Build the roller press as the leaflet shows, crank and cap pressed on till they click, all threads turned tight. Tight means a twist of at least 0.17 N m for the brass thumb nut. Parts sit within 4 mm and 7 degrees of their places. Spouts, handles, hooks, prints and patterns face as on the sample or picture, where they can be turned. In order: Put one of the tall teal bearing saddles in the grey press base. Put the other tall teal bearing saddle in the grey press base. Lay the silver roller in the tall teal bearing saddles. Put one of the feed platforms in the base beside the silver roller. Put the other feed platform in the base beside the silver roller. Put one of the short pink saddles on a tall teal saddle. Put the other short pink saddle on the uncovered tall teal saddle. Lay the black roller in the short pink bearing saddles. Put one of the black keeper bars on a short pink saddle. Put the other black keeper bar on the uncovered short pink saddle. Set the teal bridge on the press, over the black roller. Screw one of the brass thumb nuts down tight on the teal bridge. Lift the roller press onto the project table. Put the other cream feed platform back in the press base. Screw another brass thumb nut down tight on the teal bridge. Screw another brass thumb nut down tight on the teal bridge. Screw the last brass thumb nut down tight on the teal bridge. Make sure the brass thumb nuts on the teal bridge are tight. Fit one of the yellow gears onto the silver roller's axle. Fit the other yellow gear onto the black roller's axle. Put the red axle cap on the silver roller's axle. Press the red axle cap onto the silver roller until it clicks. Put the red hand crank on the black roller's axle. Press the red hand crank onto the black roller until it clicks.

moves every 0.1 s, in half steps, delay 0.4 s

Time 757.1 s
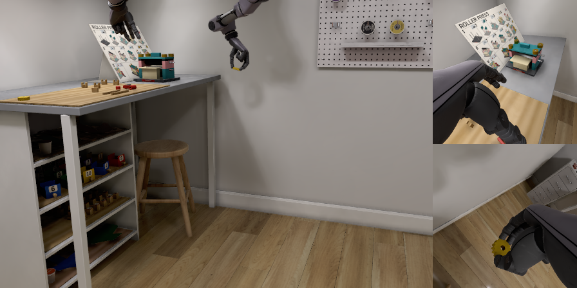C514 R521531776471595493595528487026t515527624i522568625m505568625r488543556l472539551e543449713 L417494680539590516545497411096t515510624i526396625m505396626r489460566l473462559e455421590

R422500468482538554500
R422502468482540554500
R422502468481538553500
R420502467481538553500
R420504467483538552500
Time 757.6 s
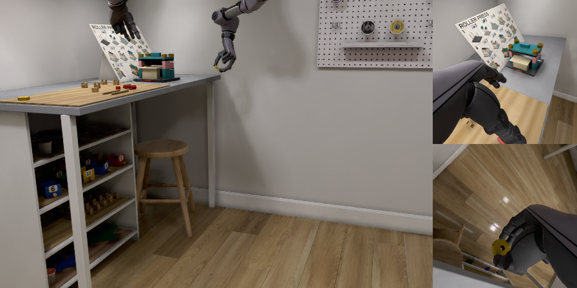C514 R499530768429571497562560450027t516527624i522568625m505568625r488543556l472540550e550447715 L417494680539590516545497411096t515510624i526396625m505396626r489460566l473462559e455421590

R419504465483538552500
R418504466482538551500t501516496
R424504469483536548500
R431506473486532542500
R450510480489524530500
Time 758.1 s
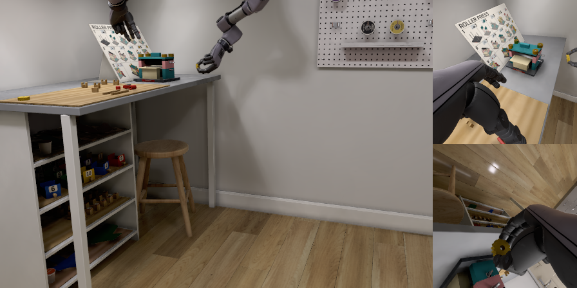C514 R476529760407531518508567426027t516527624i522568625m505568625r488543556l472540550e552446713 L417494680539591516545496411096t515510624i526396625m505396626r489460566l473462559e455421590

R468514489493514519500
R486516493497506510500
R495516497
hold
R502504501
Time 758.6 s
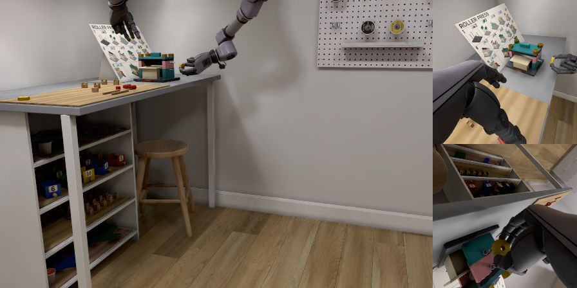C514 R459529754410502543464552422027t515527624i522568625m505568625r488543556l472540550e542449711 L417494680539591516545497411096t515510624i526396625m505396626r489460566l473462559e455421590

hold
hold
hold
R496500503496500500500
R494500504493500501500
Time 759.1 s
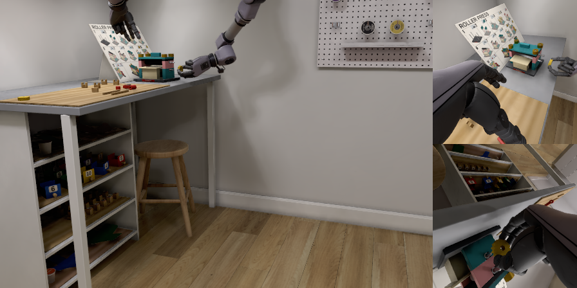C514 R458532754410499544462550423027t515526624i522568625m505568625r488543556l472540550e539450713 L417494680539590516545497411096t515510624i526396625m505396626r489460566l473462559e455421590

R490500506492500503500
R488500505492500503500
R488500505492498503500
R491500505490498502500
R490500506490500502500
R490500506492500503500
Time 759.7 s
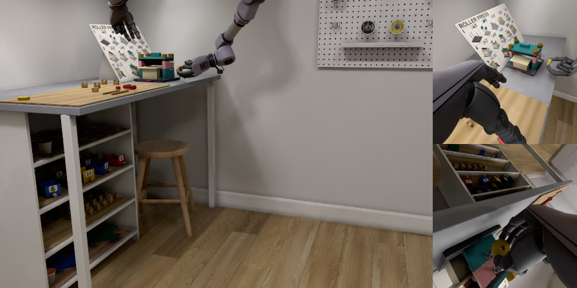C514 R456532754410500544461546420027t515526624i522568625m505568625r488543556l472540550e538451715 L417494680539590516545497411096t515510624i526396625m505396626r489460566l473462559e455421590

R490502506492500503500
R490500506493500501500
R488500505493500501500
R489500504495500502500
R490500506495500502500
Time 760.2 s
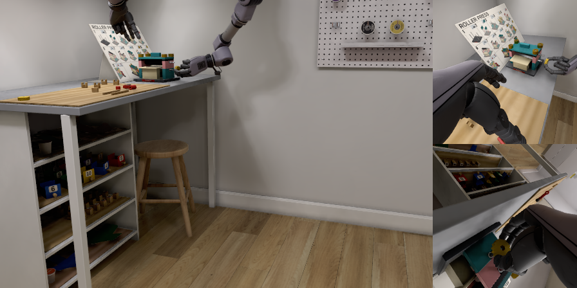C514 R454532756410502543461538416027t515526624i522568625m505568625r488543556l472540550e535451718 L417494680539591516545497411096t515510624i526396625m505396626r489460566l473462559e455421590

R490500506
R488502505
R489502504t500516496i499490497m500493498
R488500505
R490500506
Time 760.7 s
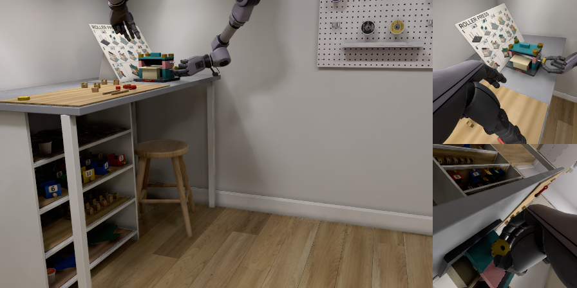C514 R451532757410503543460533414027t515526624i522568625m505568625r488543556l472540550e532452721 L417494680539590516545497411096t515510624i526396625m505396626r489460566l473462559e455421590

R490500506
R491500505t503517496
R491500505
R492500503
R495500502
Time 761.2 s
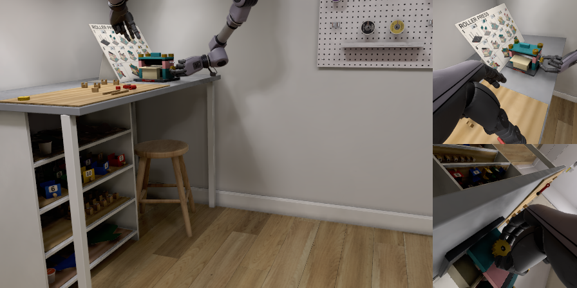C514 R448532759410503543460533414026t513526624i522567625m505568625r488543556l472540550e530453722 L417494680539591516545497411096t515510624i526396625m505396626r489460566l473462559e455421590

R497500501
hold
hold
Rt503514497i499493498m500494498
Rt501505499i500497499m500498499
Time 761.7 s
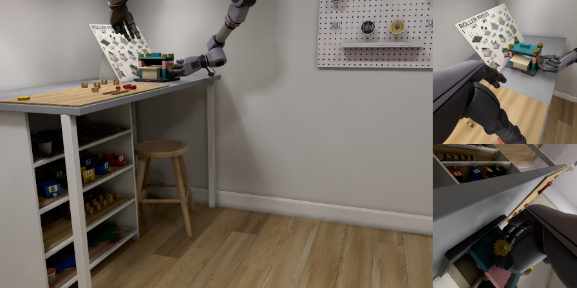C514 R446532760410503543460533414026t513526624i522567625m505568625r488543556l472540550e528453723 L417494680539590516545497411096t515510624i526396625m505396626r489460566l473462559e455421590

Rt499500500i500501500m500501500
Rt499500500
Rt500499500m500501500
Ri500501500m500501500
Rt500498500i500503500m500503500
Rt501493499i501507500m500506500r500499503l500499502
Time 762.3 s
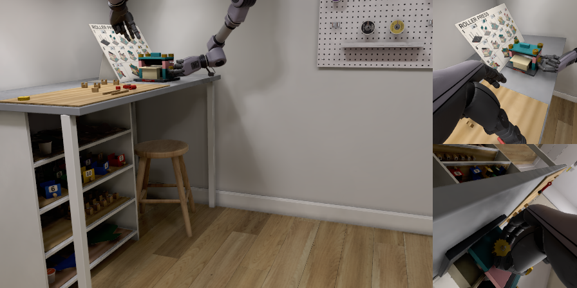C514 R446532760410503543460533414029t513525625i522569625m505569625r488543556l472540550e528453723 L417494680539590516545497411096t515510624i526396625m505396626r489460566l473462559e455421590

Rt501491499i501509500m500509500r500499505l500499504
Rt501492500r500499505l500499505
Rt501496500m500503500r500499506l500499505
Rr500499505l500499504
Rr500499504l500499503
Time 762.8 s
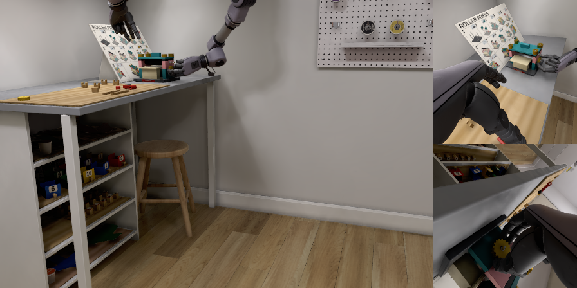C514 R446532760410503543460533414039t514520624i523574625m505575625r488542557l472540552e528453723 L417494680539590516545497411096t515510624i526396625m505396626r489460566l473462559e455421590

R499500502l500499502
hold
hold
R501500498
R504500497
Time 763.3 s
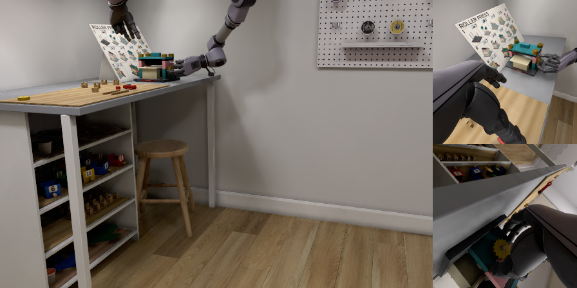C514 R446532760410503543460533414050t515514624i523579625m505579625r489540565l473538558e528453723 L417494680539590516545497411096t515510624i526396625m505396626r489460566l473462559e455421590

R509500495
R521500490
R532500485
R538500481
R535498484
R523484489
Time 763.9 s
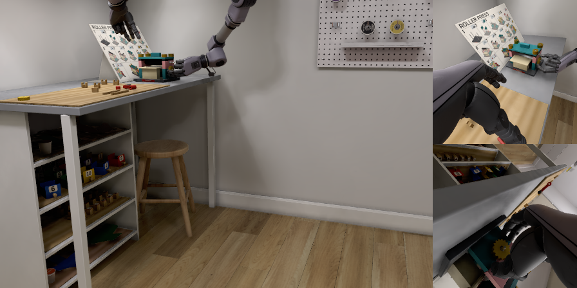C514 R447532759410503543460533414050t515514624i523579625m505579625r489540566l473538559e529453723 L417494680539590516545497411096t515510624i526396625m505396626r489460566l473462559e455421590

R509464495
R501440498
R500422500
R500412500
R500412500
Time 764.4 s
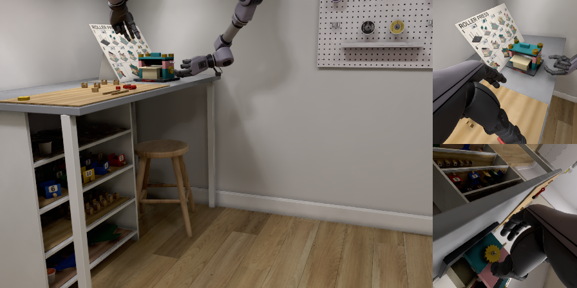C514 R455531756410504543460533414050t515514624i523579625m505579625r489540566l473538559e536451719 L417494680539590516545496411096t515510624i526396625m505396626r489460566l473462559e455421590

R500416500
R500428500
R498440499
R498450499
R500464500
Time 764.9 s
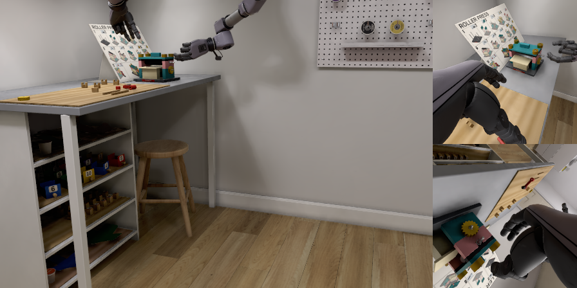C514 R455511755410504543461533414050t515514624i523579625m505579625r489540566l473538559e548446707 L417494680539590516545496411096t515510624i526396625m505396626r489460566l473462559e455421590

R500476500
hold
hold
R500500500
hold
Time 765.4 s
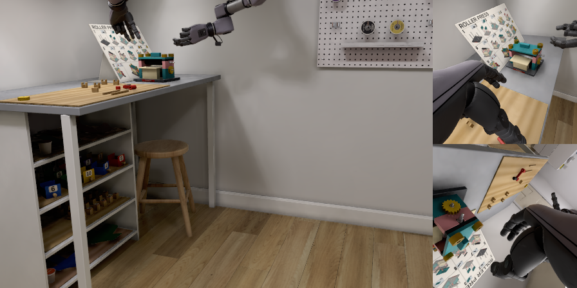C514 R455496755410504543460533414050t515514624i523579625m505579625r489540566l473538559e554442702 L417494680539590516545497411096t515510624i526396625m505396626r489460566l473462559e455421590

hold
B500503503
B501507509
R498500499 B501512516
B502517523
B502522530
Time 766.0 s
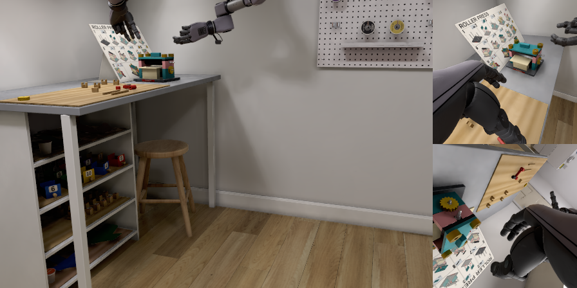C514 R455494755410503543460533414050t515514624i523579625m505579625r489540566l473538559e555442702 L417494680539590516545497411096t515510624i526396625m505396626r489460566l473462559e455421590

B503527536
B503531542
B503536549
B503540554
B504545560
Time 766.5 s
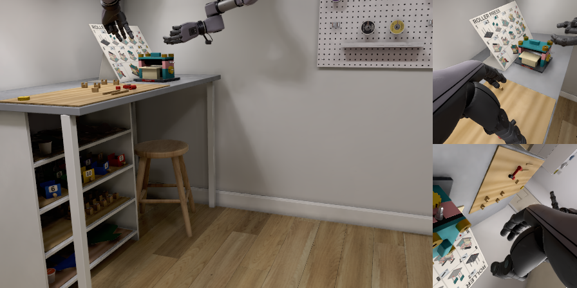C514 R442494748407503536467533411050t515514624i523579625m505579625r489540566l473538559e547442702 L411494670538591519552497415096t515510624i526396625m505396626r489460566l473462559e455421585

B504547564
B504550569
B504554573
B504557577
B503559579
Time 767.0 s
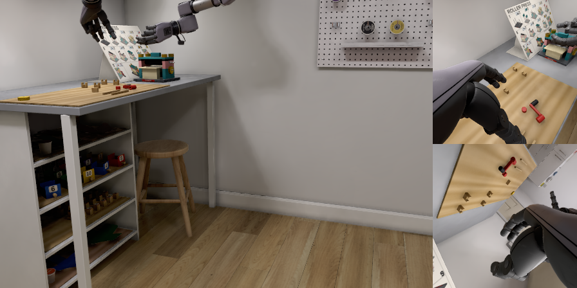C514 R413494726401503517485533407050t515514624i523579625m505579625r489540566l473538559e526442702 L397494644533590527568497427096t515510624i526396625m505396626r489460566l473462559e458421569

B503561582
B503561582
B504562584
B504563585
B503562584
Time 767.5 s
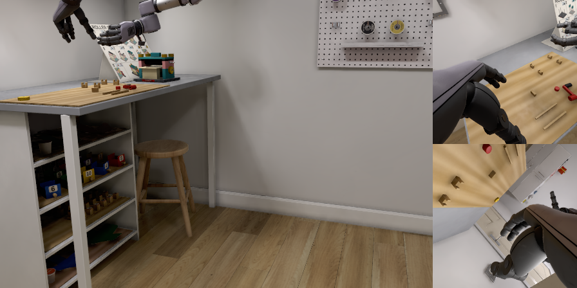C514 R379494686401503488512533406050t515514624i523579625m505579625r489540566l473538559e495442695 L388494602524590535586497449096t515510624i526396625m505396626r489460566l473462559e466421548

B503563586
B503562584
B504561582
B504558579
B504558579
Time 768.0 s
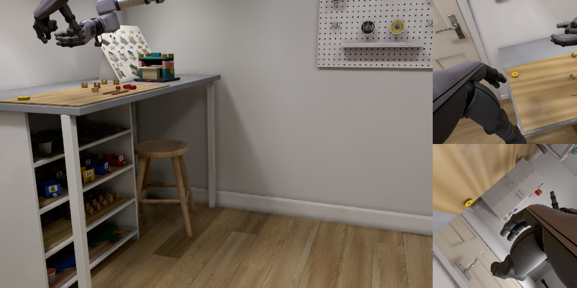C514 R357494632409503458541533415050t515514624i523579625m505579625r489540566l473538559e465442677 L392494555512590541598497478096t515510624i526396625m505396626r489460566l473462559e483421528

B503555575
B503552570
B503548565
B504545561
B504542557
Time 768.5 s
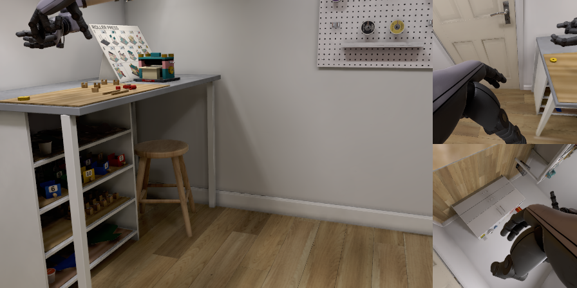C514 R353494576426503433564533431050t515514624i523579625m505579625r489540566l473538559e442442651 L409494513500590543600497508096t515510624i526396625m505396626r489460566l473462559e504421515

B503537551
B503534546
B503529539
B503523532
B502519526
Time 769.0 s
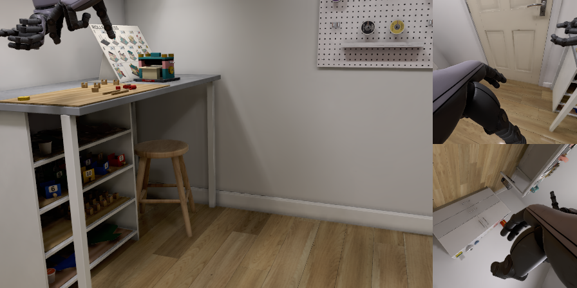C514 R361494534444503418579533448050t515514624i523579625m505579625r489540566l473538559e430442627 L430494486490590541595497531096t515510624i526396625m505396626r489460566l473462559e523421509

B502515519
B501509511
B500504505
hold
hold
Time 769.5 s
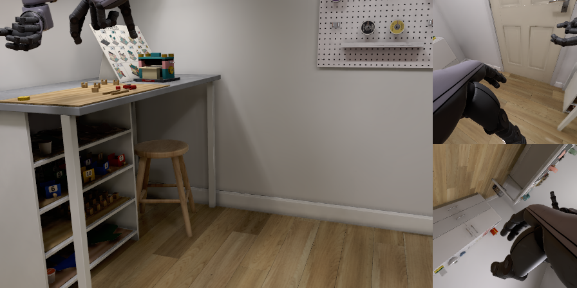C514 R370494512455503411585533458050t515514624i523579625m505579625r489540566l473538559e426442611 L444494473485590540590497543096t515510624i526396625m505396626r489460566l473462559e535421508

hold
hold
R492500521508492506500
R482502545519484512500
R471512573531476518500
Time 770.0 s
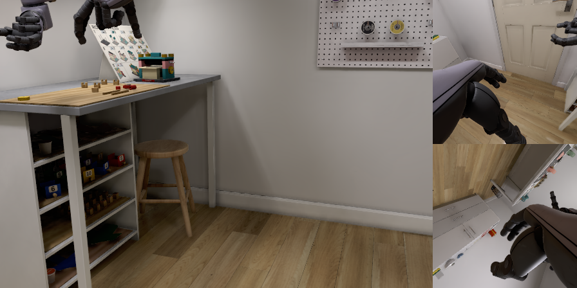C514 R371494510456503410585533459050t515514624i523579625m505579625r489540566l473538559e426442609 L446494472484590540590497544096t515510624i526396625m505396626r489460566l473462559e536421508

R467524586539472521500
R460530594543468521500
R461532592544468519500
R462532591545468518500
R465532590548468517500
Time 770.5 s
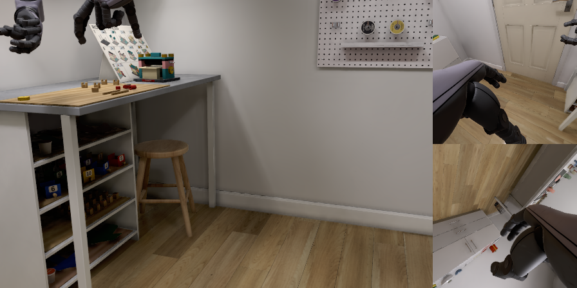C514 R368497521467515407586547478050t515514624i523579625m505579625r489540566l473538559e420440617 L446494472484590540590497544096t515510624i526396625m505396626r489460566l473462559e536421508

R463532589548470515500
R463534589550474511500
R467534586551476510500
R466534588553474510500
R467534586554476509500
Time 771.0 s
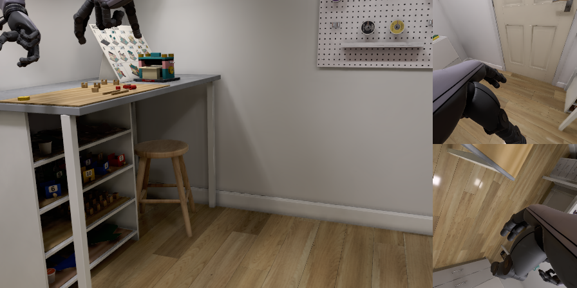C514 R358506546490549414575561526050t515514624i523579625m505579625r489540566l473538559e404434627 L446494472484590540590497544096t515510624i526396625m505396626r489460566l473462559e537421508

R467536586554478509500
R468536582555480507500
R468536582555482505500
R473536574553484506500
R477534565547486505500
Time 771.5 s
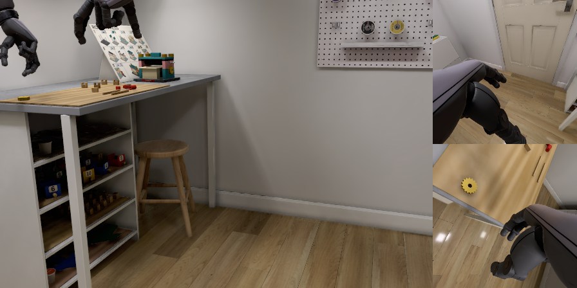C514 R349516571501583444559545567050t515514624i523579625m505579625r489540566l473538559e399437622 L446494472484591539590497544096t515510624i526396625m505396626r489460566l473462559e536421508

R484532550538490503500
R487530540530494503500
R492524525519496503500
R497518516513498502500
R499510506507498499500
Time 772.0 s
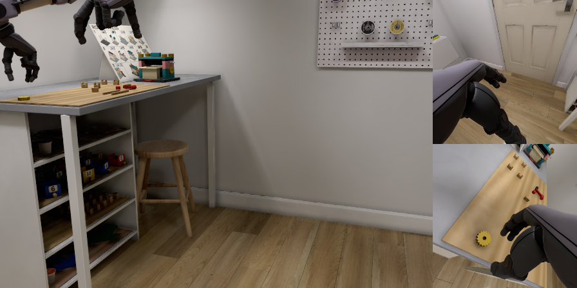C514 R340526593501599486546512588050t515514624i523579625m505579625r489540566l473538559e399446608 L446494472484591539590497544096t515510624i526396625m505396626r489460566l473462559e536421508

hold
hold
hold
R500506500501506503500
R500512500501512503500
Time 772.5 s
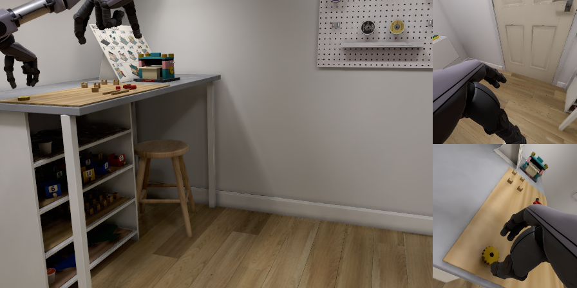C514 R339530599501600500543500590050t515514624i523579625m505579625r489540566l473538559e397448601 L446494472484591539590497544096t515510624i526396625m505396626r489460566l473462559e536421508

R501520498500520500500
R499526497500522500500
R498526499500514500500
R500526500500506500500
R502524501
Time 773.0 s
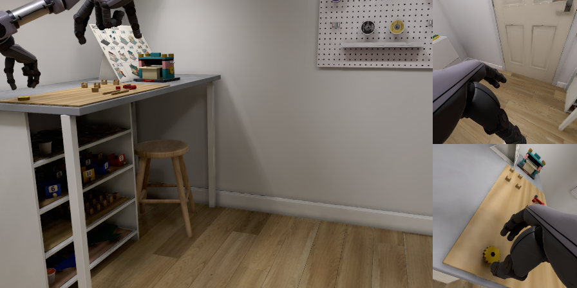C514 R339532599500600500548500588050t515514624i523579625m505579625r489540566l473538559e397449600 L446494472484590539590497544096t515510624i526396625m505396626r489460566l473462559e536421508

R500518500t500502500i500499500m500499500
R500514500t500505500i500496500m500495500
R500508500i500496500
R501504498t500504500i500495500m500496500
Rt500504500i500496500m500496500
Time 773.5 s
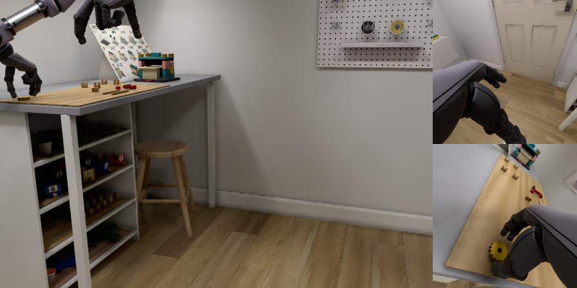C514 R339539599500600500556500583050t515514624i523579625m505579625r489540566l473538559e392450595 L446494472484591539590497544096t515510624i526396625m505396626r489460566l473462559e536421508

Ri500496500m500496500
Rt500503500i500496500m500496500
Rt500503500i500496500m500496500
Rt500504500i500496500m500496500
Ri500496500m500496500
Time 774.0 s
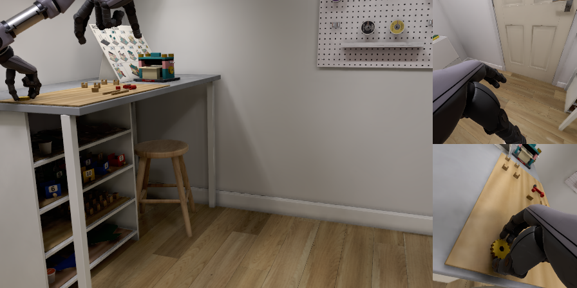C514 R339541599500600500556500583037t515521624i523573625m505573625r489540566l473538559e392450594 L446494472484590539590497544096t515510624i526396625m505396626r489460566l473462559e536421508

Rt500499500i500501500m500496500
Rt500505499i500499500m500498499
Rt501513497i500496499m500496498r500500497l500500498
Ri500495499
Rt501509498i500496499m500496499r500500497l500500497
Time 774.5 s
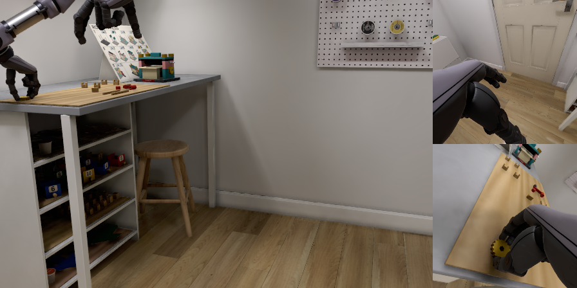C514 R339541599500600500556500583029t515523624i522568625m505567625r489540566l473538559e392450594 L446494472484590539590497544096t515510624i526396625m505396626r489460566l473462559e536421508

Rt501510498i500495499m500495498r500500497
Rl500500498
Rt501511498i500494499m500494498r500500497l500500498
R500498500r500501497l500500498
R501480498
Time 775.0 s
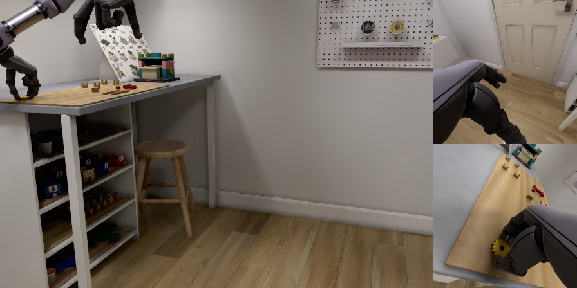C514 R339541599500600500556500583027t515525624i522568625m505567625r489540562l473538556e392450594 L446494472484590539590497544096t515510624i526396625m505396626r489460566l473462559e536421508

R502462492496500500500r500501498l500501498
R511458474473506496500
R517462452449514490500t501513497i499493498r500501498
R520464441436518489500t501515496m500493498l500501499
R525464432434520490500t501516496i499492498r500501499
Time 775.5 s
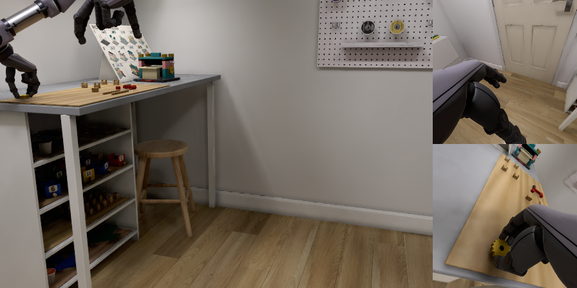C514 R339538598499600500556500583027t515525624i522568625m505567625r488541558l473538554e392450595 L446494472484590540590497544096t515510624i526396625m505396626r489460566l473462559e536421508

R528466429434522490500l500501499
R527468426434524490500r500501500l500501499
R527466426435528492500
R529468427437530491500
R530468426437534491500
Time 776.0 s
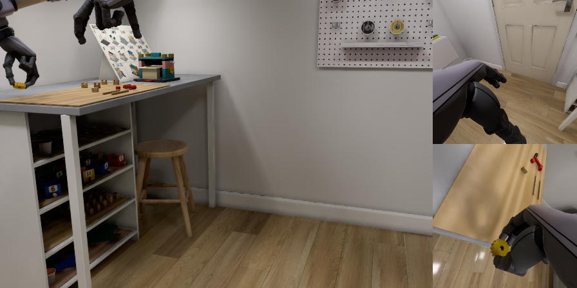C514 R344528582503589454567532567027t515526624i522568625m505567625r488542556l472539552e394442614 L446494472484590540590496544096t515510624i526396625m505396626r489460566l473462559e537421508

R528470425440536491500
R531470424443540490500
R531468419447542490500
R532468418450546489500
R533468416452548485500
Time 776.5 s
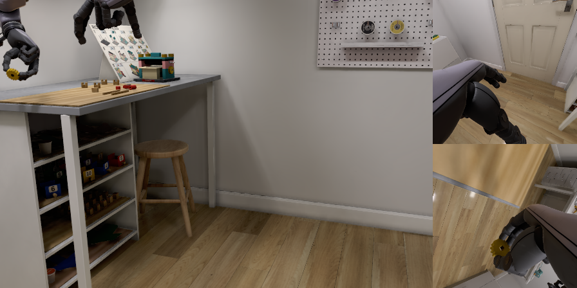C514 R352517561490550414583552520026t515526624i522568625m505567625r488543556l472540551e393431629 L446494472484590540590497544096t515510624i526396625m505396626r489460566l473462559e537421508

R530470421457546483500
R526472428463542484500
R523482440471534486500
R519490452479526488500
R512496466485520490500t502513497i499493498
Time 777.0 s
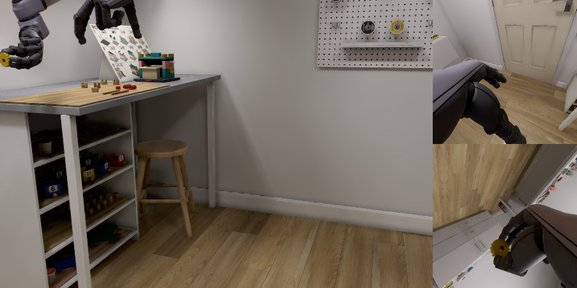C514 R359507539456512411585538464026t515526624i522568625m505567625r488543556l472540551e404433629 L446494472484591539590496544096t515510624i526396625m505396626r489460566l473462559e536421508

R509500478490512493500t502510498i500494499m500495499
R504500488
Rm500495498
R500500500500500500500t500511498
hold
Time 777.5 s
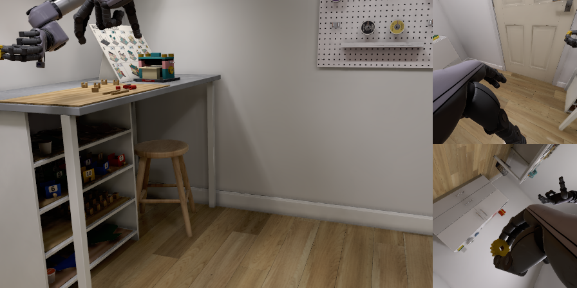C514 R363503526435501424575518436027t515525624i522568625m505567625r488543556l472540551e417438620 L446494472484591539590496544096t515510624i526396625m505396626r489460566l473462559e536421508

hold
B499497496
B497491489
B494484481
B492478473
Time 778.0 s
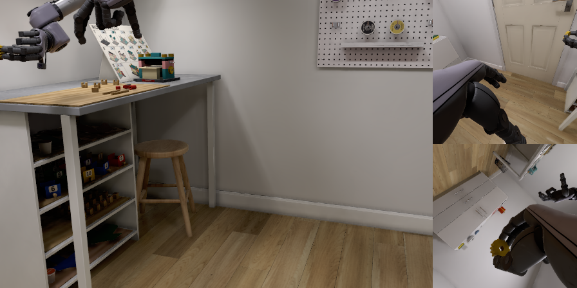C514 R364503525434500425574517435027t515525624i522568625m505566625r488543556l472540551e418439618 L446494472484590539590497544096t515510624i526396625m505396626r489460566l473462559e536421508

B490473465
R499500502 B487467457
B485461450
B483457445
B481453439
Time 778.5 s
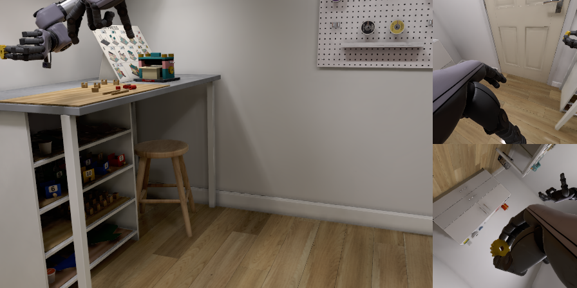C514 R361503538429500429570517430027t515525624i522568625m505566625r488543556l472540551e421439626 L440494479487590540592496538096t515510624i526396625m505396626r489460566l473462559e533421510

B479449434
B477445429
B476442425
B474438420
B473437419
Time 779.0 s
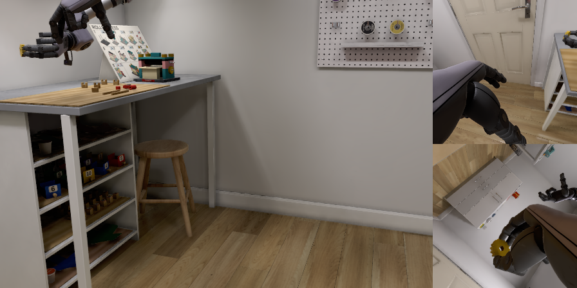C514 R357503579417500445554517418027t515525624i522568625m505566625r488543556l472540551e432439651 L422494505495591542598496518096t515510624i526396625m505396626r489460566l473462559e521421516

B472436417
B472436417
B472435415
B472436416
B473438418
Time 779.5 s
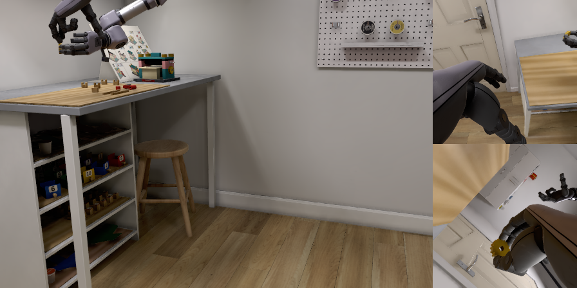C514 R366503637404500471529517406027t515525624i522568625m505566625r488543556l472540551e458439684 L408494548508590542599496490096t515510624i526396625m505396626r489460566l473462559e505421529

B474439421
B474439421
B476443427
B478447431
B480451437
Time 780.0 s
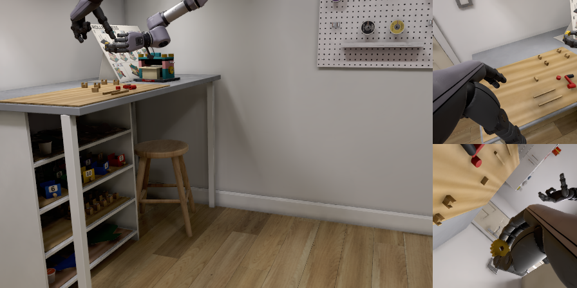C514 R394503693400500502498517401027t515525624i522568625m505566625r488543556l472540551e496439709 L406494595520591537591496459096t515510624i526396625m505396626r489460566l473462559e493421548

B482454440
B484459447
B486464454
B488469461
B490475468
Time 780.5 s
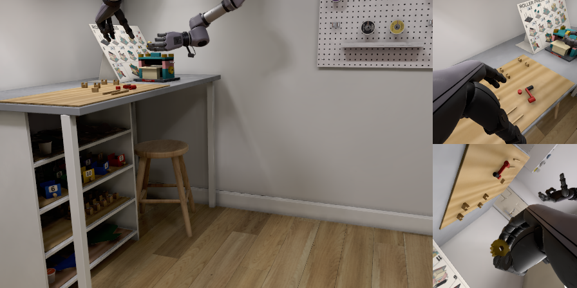C514 R431503732404500528473517405027t515525624i522568625m505566625r488543556l472540551e535439721 L417494635529591531578496437096t515510624i526396625m505396626r489460566l473462559e488421567

B493481475
B496488484
B498494492
hold
hold
